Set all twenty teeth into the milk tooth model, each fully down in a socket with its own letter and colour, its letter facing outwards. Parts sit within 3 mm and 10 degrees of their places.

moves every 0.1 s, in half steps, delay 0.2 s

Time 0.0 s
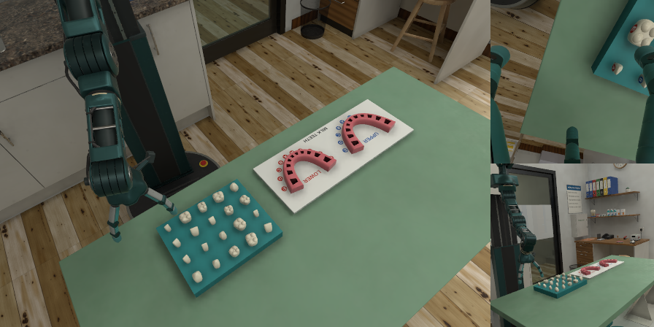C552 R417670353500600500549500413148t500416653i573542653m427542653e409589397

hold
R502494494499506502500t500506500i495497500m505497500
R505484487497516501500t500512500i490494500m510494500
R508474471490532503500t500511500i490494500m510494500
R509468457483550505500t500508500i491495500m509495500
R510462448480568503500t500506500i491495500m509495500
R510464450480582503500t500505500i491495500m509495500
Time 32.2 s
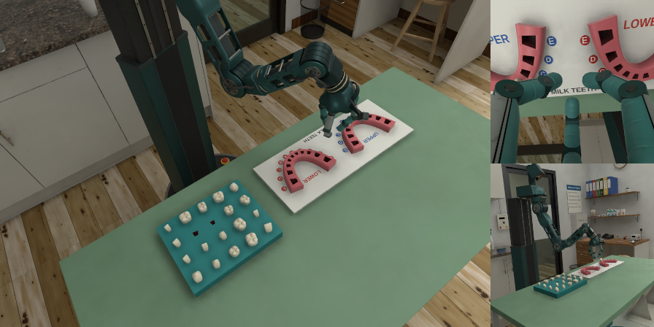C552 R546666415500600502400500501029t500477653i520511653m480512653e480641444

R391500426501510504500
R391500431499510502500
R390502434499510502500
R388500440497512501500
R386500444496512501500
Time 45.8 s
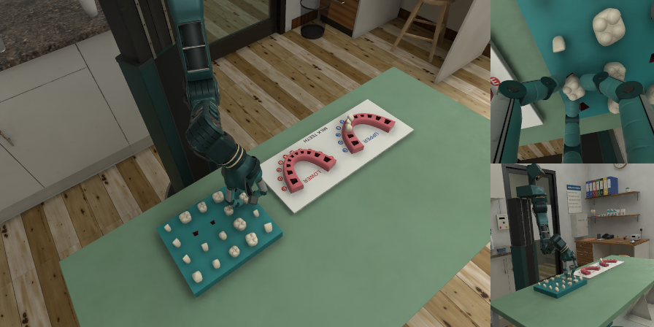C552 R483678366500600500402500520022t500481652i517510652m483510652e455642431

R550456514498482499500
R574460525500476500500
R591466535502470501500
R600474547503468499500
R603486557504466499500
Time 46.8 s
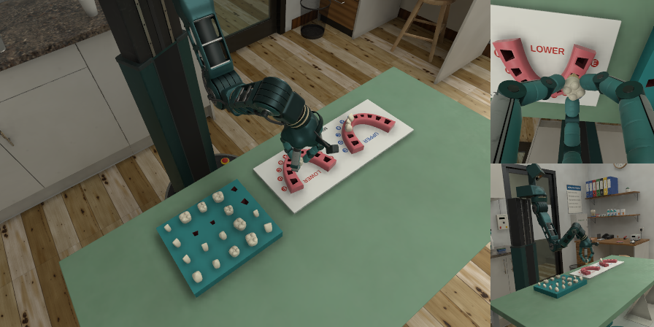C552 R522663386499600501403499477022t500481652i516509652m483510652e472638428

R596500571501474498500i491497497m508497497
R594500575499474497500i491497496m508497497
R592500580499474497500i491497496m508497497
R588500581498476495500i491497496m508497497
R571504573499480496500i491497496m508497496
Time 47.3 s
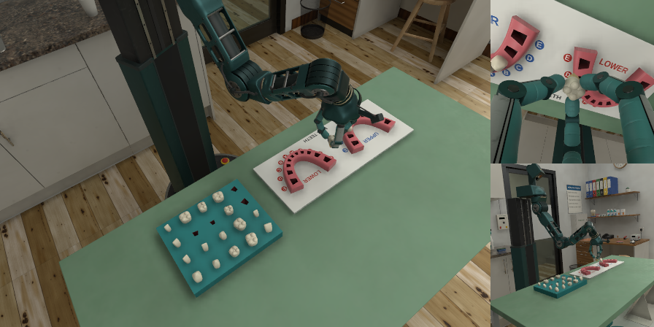C552 R545663403498600502411499455022t500481652i517510652m483510652e485635433

R555510558499484497500i491497496m508497496
R537514539i491497496m508497496
R522516523500496500500i491497496m508497497
R507510511500498500500i491498496m508497497
R503502503i491498496m508497497
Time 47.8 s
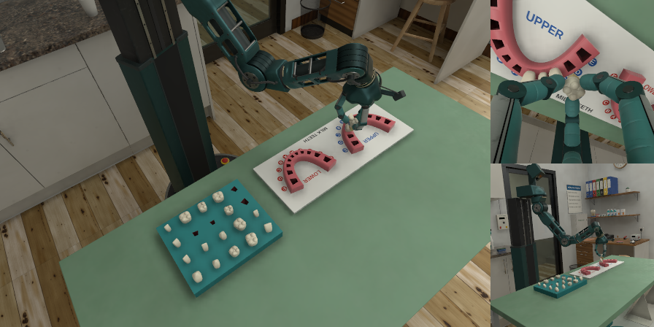C552 R563665421500600500419500441022t500481652i516509652m483510651e494632439

Ri491498496m508497497
Ri491498496m508497496
R498502499t500505498i491498496m508497496
R500514500i491498497m508497497
R500526500i491498496m508498497
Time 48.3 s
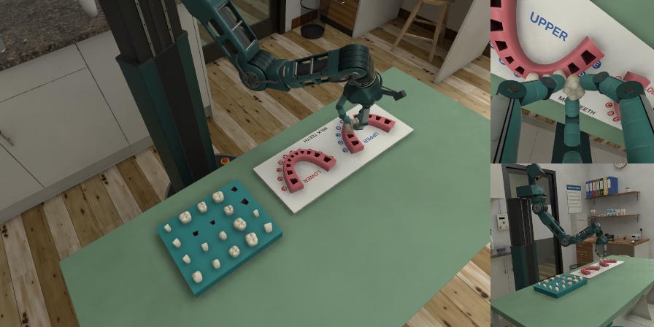C552 R563666421500600500420500440022t500481652i516509652m483510651e495632440

R500532500i491498496m508498497
R500530500i491498496m508497497
R500528500i491498497m508497497
R500526500i491498497m508497497
R500524500i491498497m508497497
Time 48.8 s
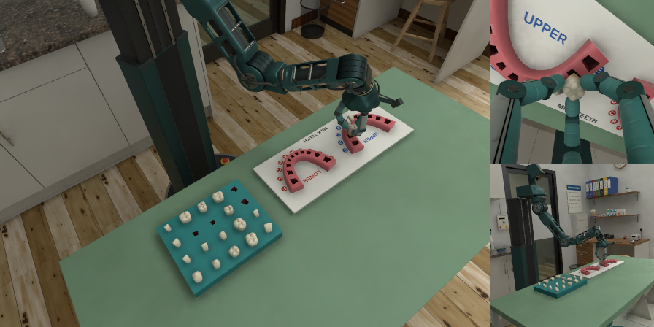C552 R563673421500600500420500440022t500481652i516509651m483510652e493633440

R500520500i490498496m508497496
R500516500i490498496m508498496
R500512500i490498496m508498496
Ri490498496m508498497
Ri491498496m508498497
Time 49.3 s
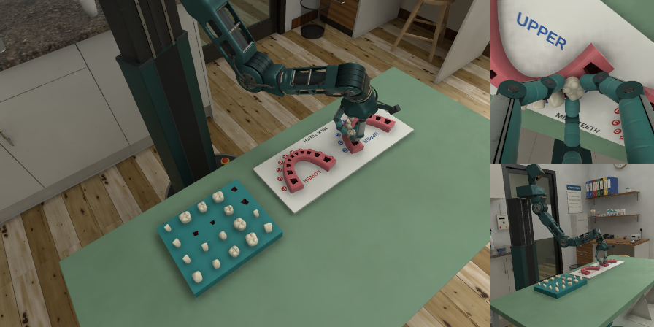C552 R564678421500600500420500440022t500481652i516509652m483510651e492634441

Ri491498496m508498497
Ri491498496m509497497
Rt500504499i493499498m507498498
Rt500501499i498500499m502499499
Rt500499500i501500500m499500500
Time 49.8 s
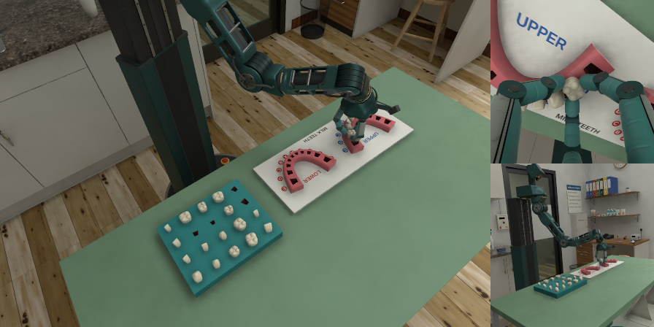C552 R564679421500600500420500440022t500481652i516509651m483510651e492634441

Rt500499500i501501500m499501500
Rt500498500i502501500m498501500
Rt500497500i502501500m498501500
Rm498501500
Rt500499500m498501500
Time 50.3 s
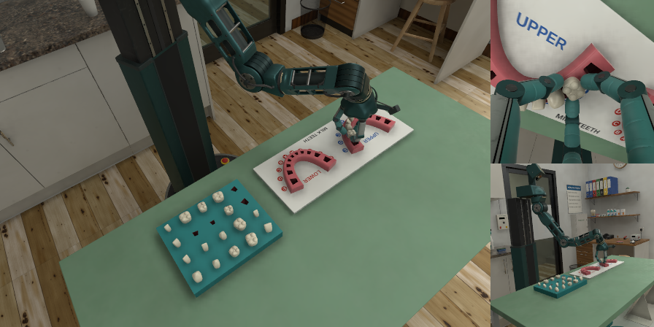C552 R564679421500600500420500440025t500479652i518510651m482510651e492634441

R498500499t500498500i504502501m496503501
R498494499t500496500i506504501m494504501
R500484500t500496501i507504502
R502472501i504502501m498501501
R501464498i501500500
R493464489
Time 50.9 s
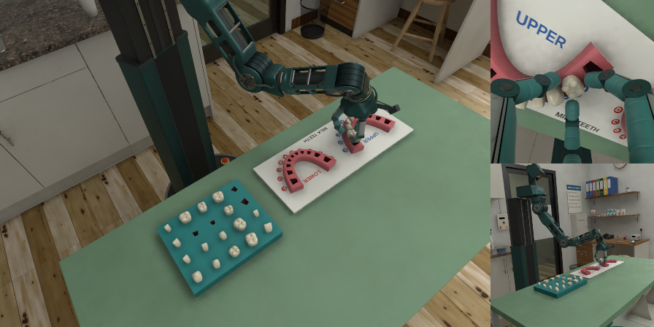C552 R563677421500600500420500440037t500474652i523513652m476514652e492634441

R487464476503504499500
R474466454503508499500
R458472434502512501500
R438482418503518503500
R426492411504522506500
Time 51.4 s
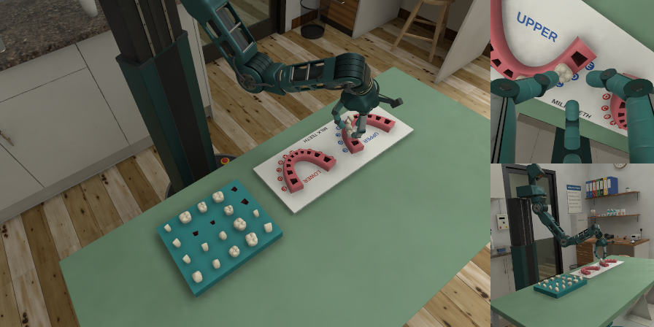C552 R561668416501600501418501442038t500473653i524514652m476514653e492633438

R418500410502524505500
R415500412502524505500
R414500415501526504500
R413500417501526504500
R410502418499526502500
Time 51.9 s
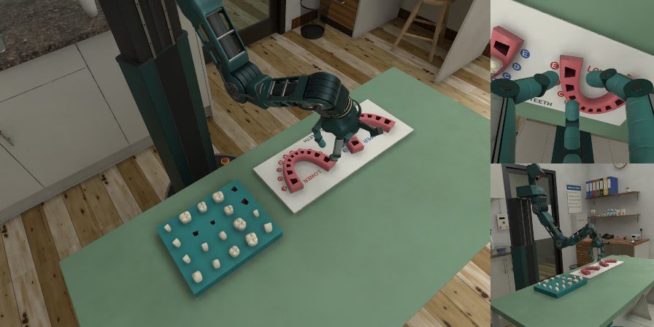C552 R541666394498600504409500459038t500473653i524514652m476514653e484633428

R410500420499528502500
R408500424499528502500
R407500423497528501500
R403500427496528499500
R402500430496530499500
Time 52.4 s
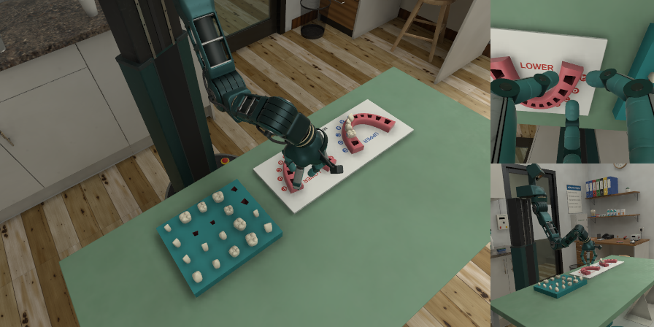C552 R520666374497600505402498481038t500473653i524514652m476514653e473634420

R401500434494530500500
R401500438494528500500
R413504451496524501500
R430508464496520501500
R453514477497514501500
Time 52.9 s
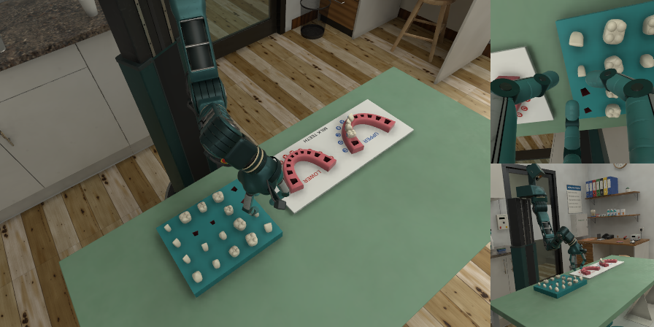C552 R494666356500600502400500507038t500473653i524514652m476514653e461633415

R471514485497510501500
R488510493
R496504499500502500500
hold
hold
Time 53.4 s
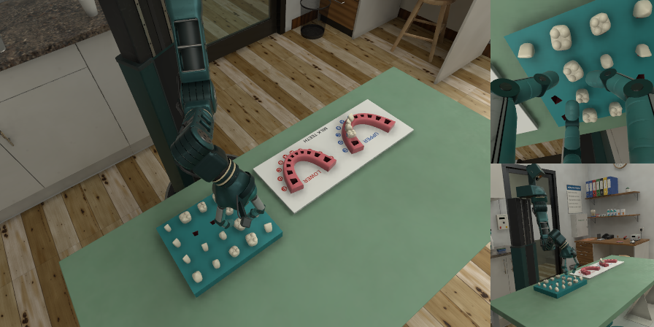C552 R480669348500600500402500522038t500473653i524514652m476514653e455633414

R500512500
R500526500500502500500
R499538502
R502540501
R502536501
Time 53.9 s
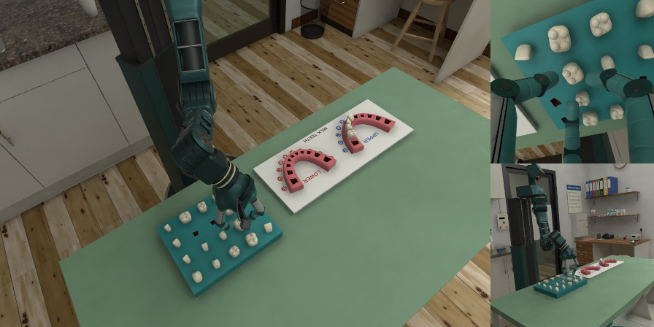C552 R480671348500600500403500523038t500473653i524514652m476514653e455633414

R500530500
R500522500
R500512500t500503500i498499500m503499500
R500504500t500505500i496498500m504497500
Rt500505500
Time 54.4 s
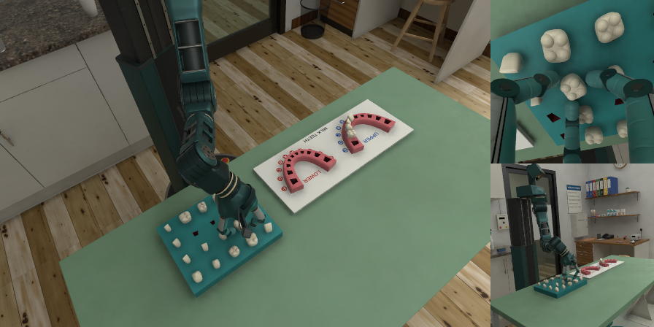C552 R480680348500600500403500523038t500473653i524514652m476514653e455635416

Rt500505500i496498500m504497500
Rt500505500i496498500m504497500
Rt500501500i496498500m501500500
Rt500503498i497498498m504498498
Rt500507497i493496496m508495496
Rt500508497i492496496m509495496
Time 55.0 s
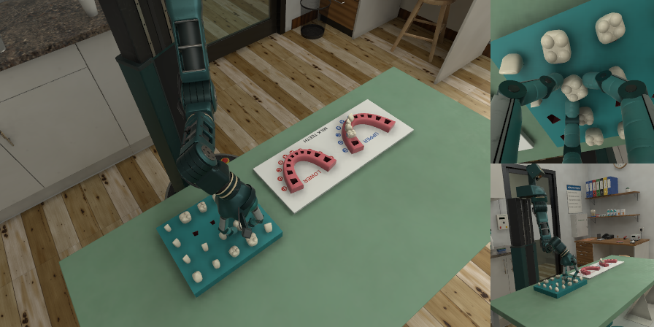C552 R480680348500600500403500523028t500479653i520511653m480511653e455635416

R499496502
R499486502
R500472500
R500462500
R509456503500496500500
R525454507500490500500
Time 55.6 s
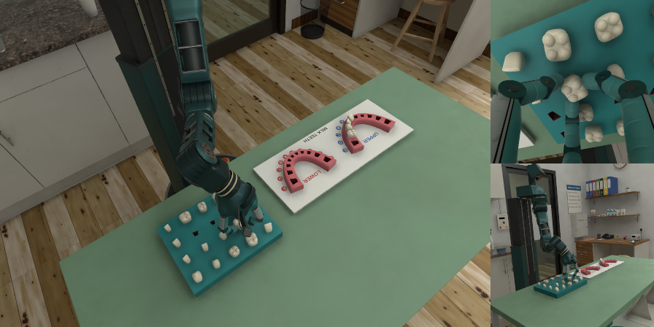C552 R480678348500600500403500523026t500480652i519511652m481511652e455635416

R550456516500482500500
R571460528503474499500
R589466541504468499500
R599474551504464501500
R601484560504464501500
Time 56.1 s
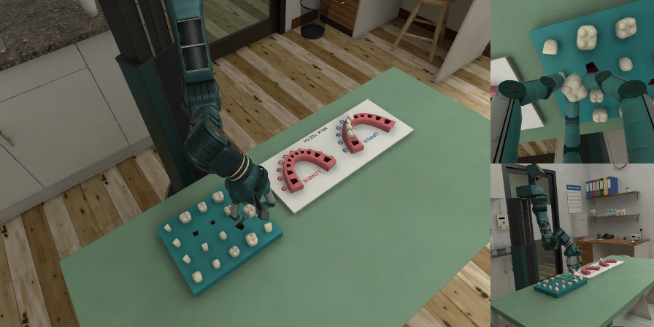C552 R487667350500600500401500514026t500480653i519511652m481511652e459632414

R598494565506464502500
R594500570506464502500
R594500570504466501500
R593500572502468501500
R593500572503468499500
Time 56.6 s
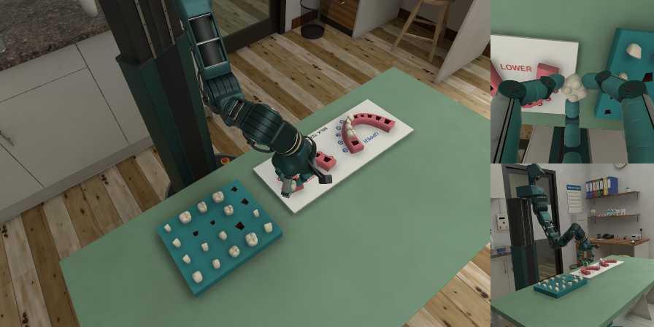C552 R513663365498600504402499481026t500480653i519511652m481511652e473631416

R590500573501468498500
R590498575499468497500
R588500579499470497500
R586500580499470496500
R583500583498472495500
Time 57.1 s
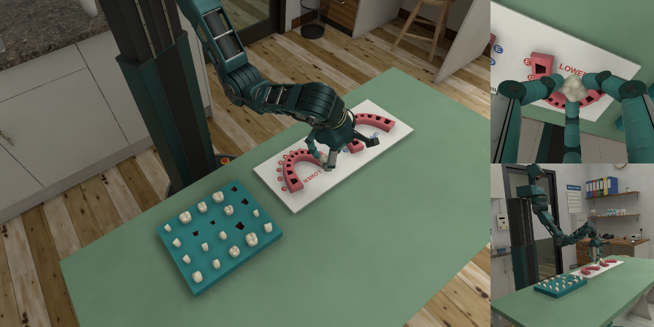C552 R539663387496600503413498450026t500480653i519511652m481511652e486629422

R578500584498474495500
R564506575498478495500
R550512561499482496500
R532516541499488497500
R519514524
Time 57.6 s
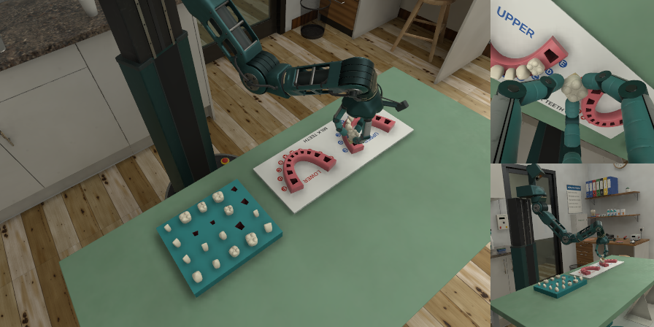C552 R559663406498600501427499432026t500480653i519511652m481511652e497627431

R507510511
hold
hold
hold
R502512501
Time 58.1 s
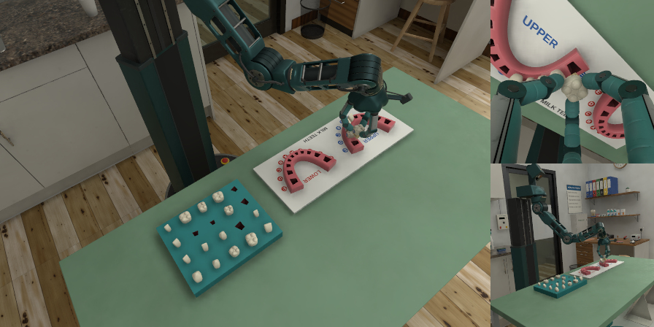C552 R565666414500600500432500427026t500480653i519511652m481511652e499627434

R504524501
R502530501
R500530500
R498530499
R500526500
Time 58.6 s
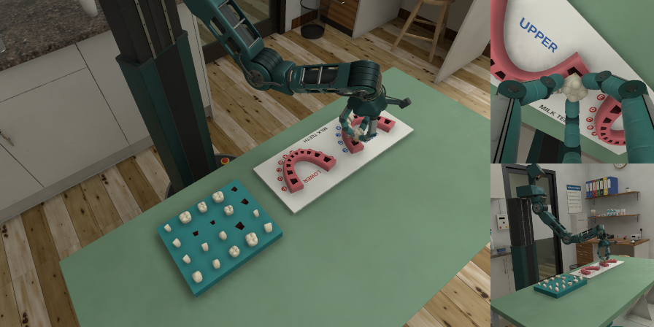C552 R566670415500600500432500427026t500480653i519511652m481511652e498627434

R500522500
R500520500
R498516499
R498510499
R500506500
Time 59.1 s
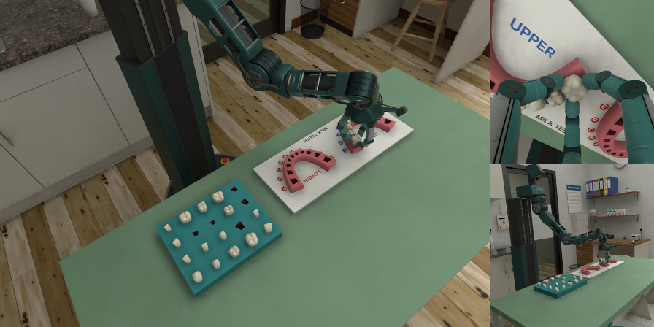C552 R566678415500600500432500427026t500480653i519511652m481511652e497629435

hold
hold
Rt500505498i494497498m506497498
Rt500502499i498499499m502499499
Rt500499500i501500500m499500500
Rt500498500i501501500m499501500
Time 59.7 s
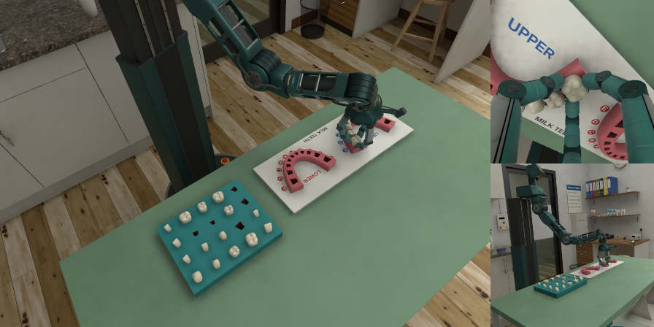C552 R566678414500600500432500427026t500480652i519511652m481511652e497629435

Rt500498500i502501500m498501500
Rt500498500i502501500m497501500
Rt500497500i504502500m496502500
Rm496503501
Ri504503501m496503501
Ri501501500
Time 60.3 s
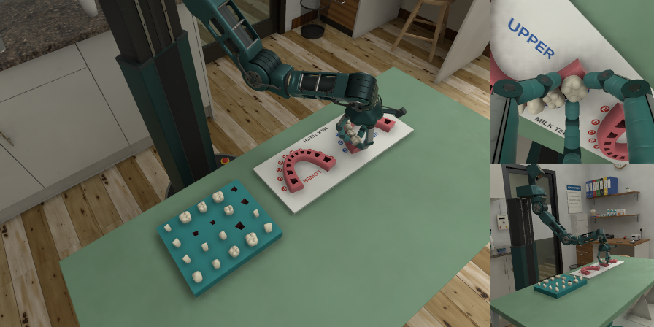C552 R566679415500600500432500427033t500476653i521512651m478512651e497629435

R500500500t500496500i501501500m494504501
R500490500m497502501
R500480500m499500500
R500472500
R499466497i501501501m501499500
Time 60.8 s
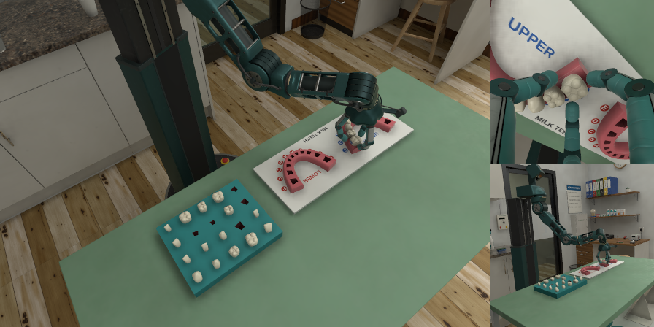C552 R566678415500600500432500427042t500472653i524514652m473515652e497629435

R495464490502498501500
R489464477t500503500i498499500m502499500
R477468453501500503500t500505500i495497500m505497500
R461474431501502503500t500505500
R445484416502506505500t500505500i496497500m504497500
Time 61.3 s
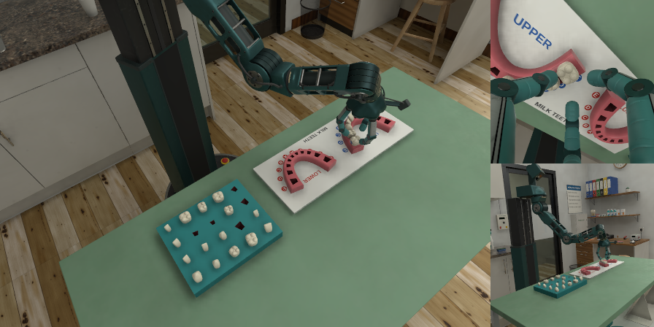C552 R564669411500600501433500426040t500473653i524514653m475514653e498627433

R432492411504506506500t500503499i497498499m503498499
R425498409504508506500t500506498i493496497m507496497
R423500408502508505500t500501500i499499500m501499500
R421500412501510503500t500499501
R419500413500510500500
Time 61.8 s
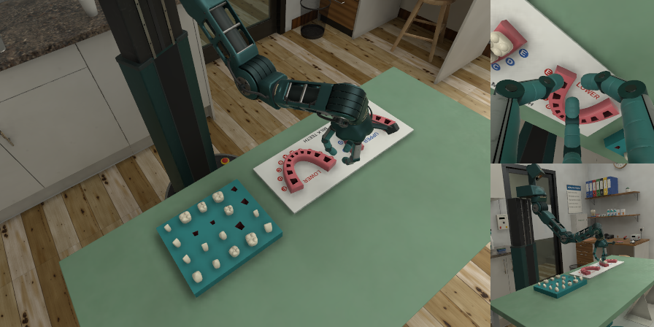C552 R547666389496600504429500430023t500480651i517510651m483510651e493624421

R418500415500510500500
R416500416500510500500
R414500420498512499500
R412500421496512499500
R408498424494512498500
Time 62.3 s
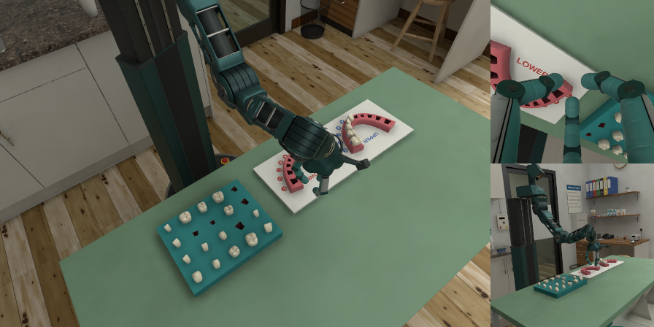C552 R528666368496600505423500436026t500479653i518511652m481511652e483621409

R408500430495510496500
R418504445497508497500
R432508458496508499500
R455514473496506501500
R474516484496504501500
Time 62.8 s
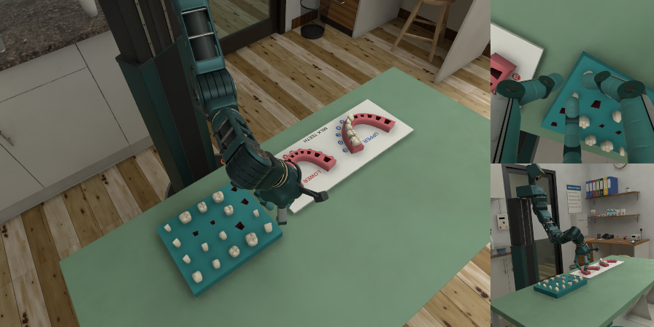C552 R503666348500600502417501444026t500479653i518511652m481511652e470617400

R490510492
hold
hold
hold
R499514502500504500500
R499528502500506500500
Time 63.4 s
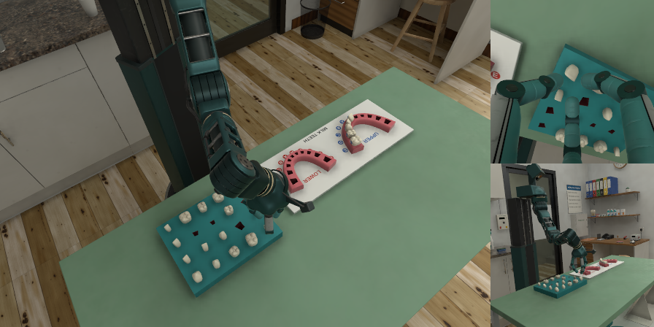C552 R498669345500600500415500447026t500479653i518511652m481511652e466617399

R500538500
R501538498
R500534500
R500530500
R500520500
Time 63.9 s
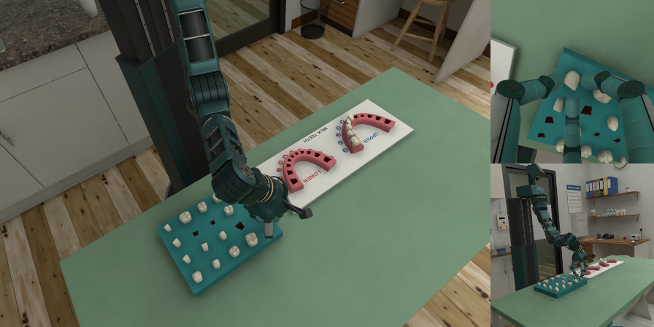C552 R498676345500600500414500449026t500479653i518511652m481511652e466618400

R500512500t500503500i498499500m502499500
Rt500505500i496498500m504498500
Rt500505500
Rt500505500i496498500m504498500
Rt500505500i496498500m504498500
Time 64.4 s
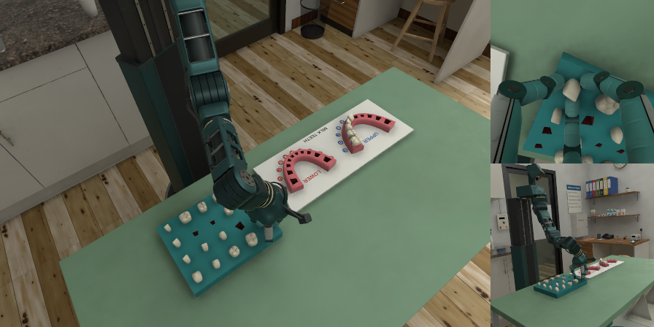C552 R498680345500600500414500449024t500480653i517510652m482510652e466618400

Rt500500499i499500500m504498500
Rt500502499i497499499m502499499
Rt500506497i493496496m506497496
Rt500508497i491495495m508496496
R500496500
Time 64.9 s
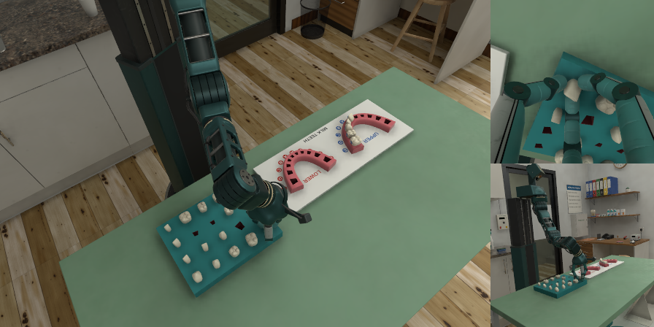C552 R498680345500600500414500449016t500484653i514508653m486508653e466618400

R500486500
R500472500
R501462503
R511456506502498501500
R523456513506498502500
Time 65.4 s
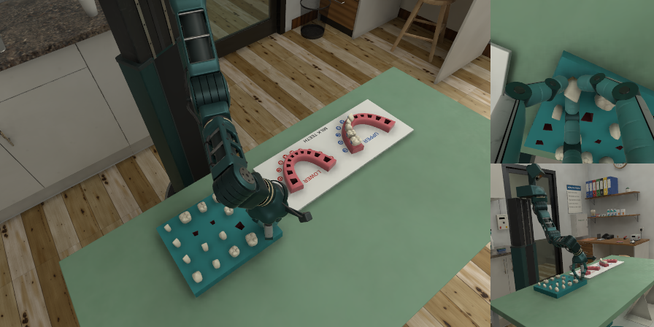C552 R498679345500600500414500449014t500485652i514508652m486508652e466618400

R544456525506496502500
R567460539505494504500
R584468556504496506500
R592474570504496508500
R590486582504496506500
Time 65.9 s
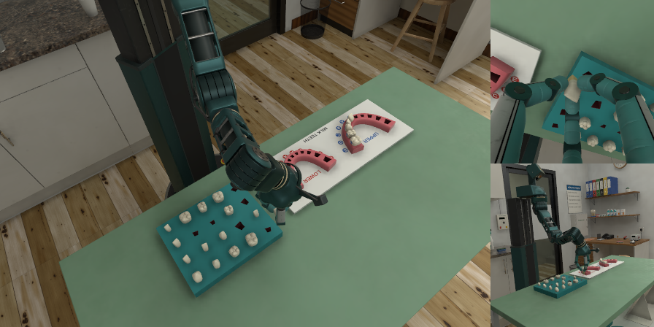C552 R504667349499600502415500447014t500486652i514508652m486508652e471618401

R586494586504496506500
R580500591502496505500
R579500593501496504500
R576502596501496503500
R573500597
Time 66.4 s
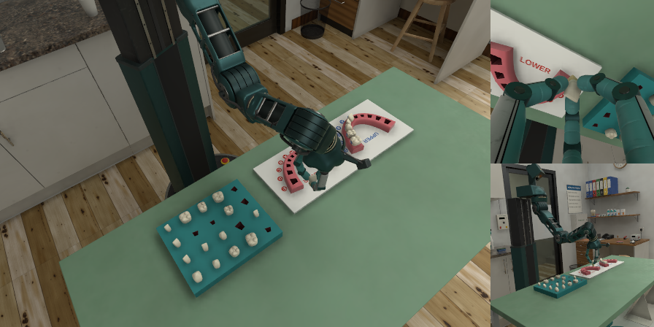C552 R529663371492600505418496443014t500486652i514508652m486508652e484622411

R571500598498498499500
R568500599496498499500
R565500602
R563500602497500497500
R559500602498500495500
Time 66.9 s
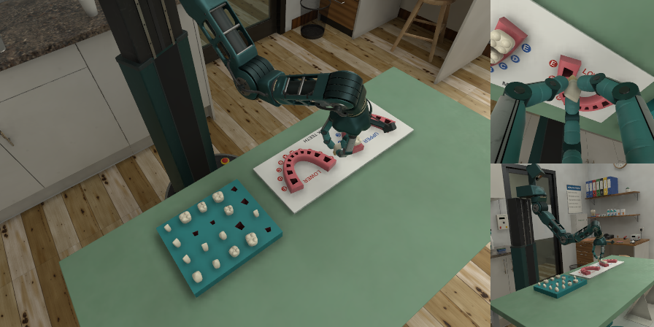C552 R547663394491599504419494441014t500486652i514508652m486508652e493627425

R556500603498500493500
R551500606499500491500
R545502604499502491500
R537506590499502491500
R529510572
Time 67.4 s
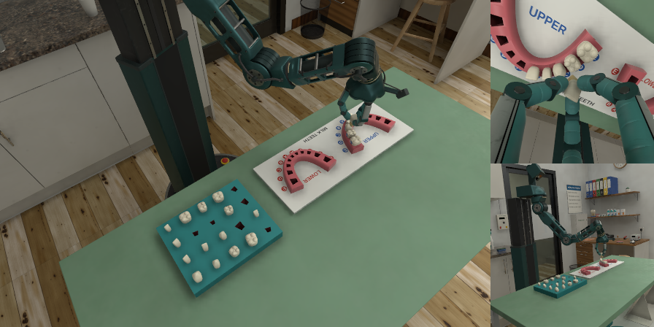C552 R564663424495600501419497441014t500486652i514508652m486508652e498630440

R519514547499502496500
R511516528
R504510512
R501504504
hold
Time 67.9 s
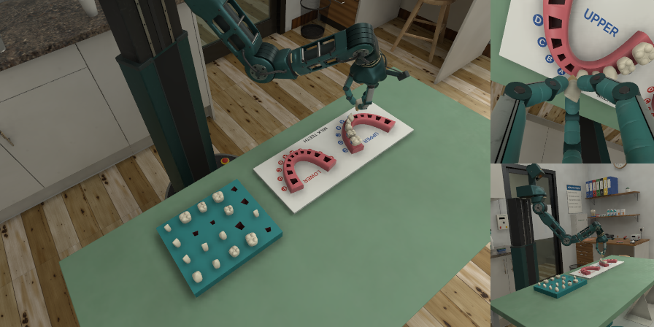C552 R571666441500600500418500443014t500486652i514508652m486508652e498632449

hold
R501510498500502500500
R501524498
R501530498500502500500
R501530498
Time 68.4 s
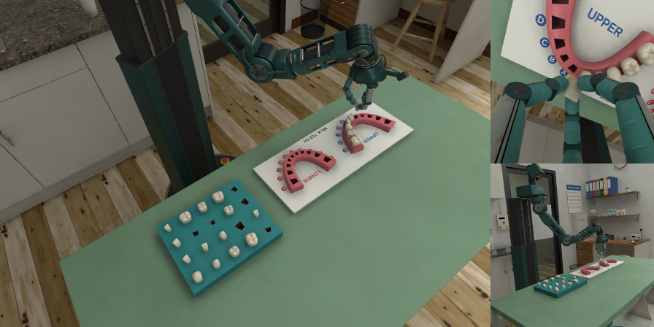C552 R571666442500600500418500443014t500486652i514508652m486508652e498633449

R500528500m508495495
R500528500
R502524501
R499520502
R499516502
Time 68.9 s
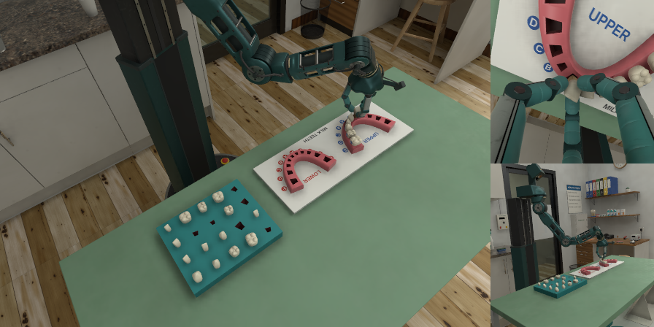C552 R572675441500600500417500444014t500486652i514508652m487508652e496634450

R500512500
hold
hold
Rt500504498i494496497m506497497
Rt500502499i498499499m502499499
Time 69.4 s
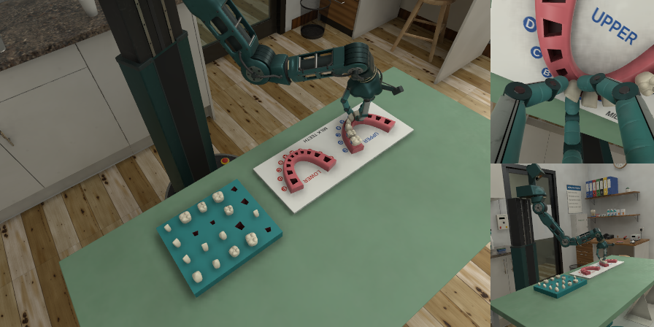C552 R572678442500600500417500444014t500486652i514508652m487508652e495635450

Rt500499500i501500500m499500500
Rt500499500i501501500
Rt500498500i502501500m499501500
Rt500497500i502501500m498501500
Rt500496500i503502500m497502500
